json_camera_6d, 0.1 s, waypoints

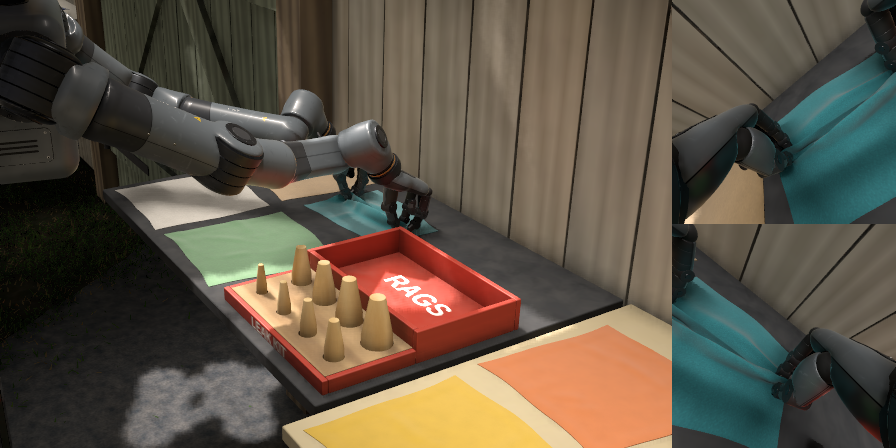R 135 2 1759, 1 91 41, 86 -21 46, 2, tips 17 30 123, 23 46 123, 6 50 123, -14 43 56. L 31 -64 1909, 0 91 41, -86 21 -46, 0, tips 18 -42 122, 24 -57 125, 6 -55 125, -14 -43 56. Base. Camera 722, 0 -92 -40
{"right": {"position": [0.135, 0.002, 1.759], "rotation": [-0.505, -0.351, 0.789, 0.863, -0.212, 0.459], "gripper": 0.002, "thumb": [0.017, 0.030, 0.123], "index": [0.023, 0.046, 0.123], "middle": [0.006, 0.050, 0.123], "ring": [-0.014, 0.043, 0.056]}, "left": {"position": [0.031, -0.064, 1.909], "rotation": [0.510, 0.355, -0.784, -0.860, 0.212, -0.463], "gripper": 0.000, "thumb": [0.018, -0.042, 0.122], "index": [0.024, -0.057, 0.125], "middle": [0.006, -0.055, 0.125], "ring": [-0.014, -0.043, 0.056]}, "base": [0.000, 0.000, 0.000]}

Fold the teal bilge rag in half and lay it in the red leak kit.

{"right": {"position": [0.137, -0.001, 1.757], "rotation": [-0.508, -0.357, 0.784, 0.861, -0.222, 0.457], "gripper": 0.000, "thumb": [0.019, 0.048, 0.118], "index": [0.022, 0.038, 0.120], "middle": [0.006, 0.044, 0.120], "ring": [-0.013, 0.042, 0.056]}, "left": {"position": [0.029, -0.067, 1.911], "rotation": [0.510, 0.355, -0.783, -0.860, 0.220, -0.460], "gripper": 0.000, "thumb": [0.019, -0.056, 0.116], "index": [0.023, -0.047, 0.121], "middle": [0.006, -0.046, 0.120], "ring": [-0.014, -0.043, 0.057]}, "base": [0.000, 0.000, 0.000]}
